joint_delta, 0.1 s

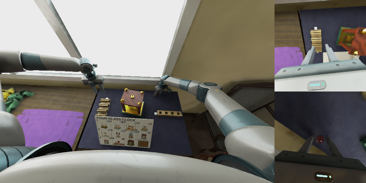R joints 61 20 -97 53 -104 52 6, 711 -180 800, 12 8 -99, -54 84 0, 60. L joints 96 54 -122 111 83 -64 -116, 536 331 1034, -1 0 -100, 10 -99 0, 46. Torso joints 921. Base. Camera 130 6 1636, 58 4 -81, 7 -100 0

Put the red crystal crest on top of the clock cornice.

R500500500500500500500460 B500500500
